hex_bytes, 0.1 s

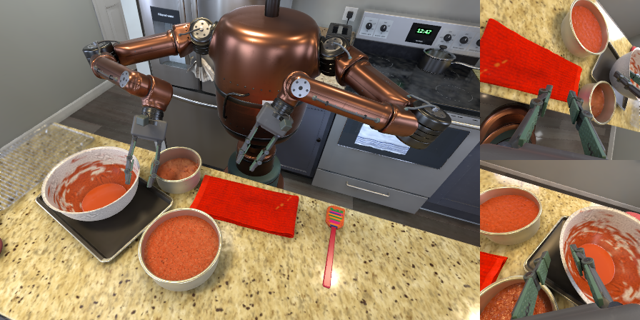R -274 600 525, -16 71 -69, -94 -32 -11, 48. L 50 576 592, -47 83 -32, -88 -41 24, 37. Camera 712, 3 70 72, 100 -4 0

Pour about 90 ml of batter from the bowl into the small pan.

7D77FE83D7F280B7FBA6B800800800800800800BB2
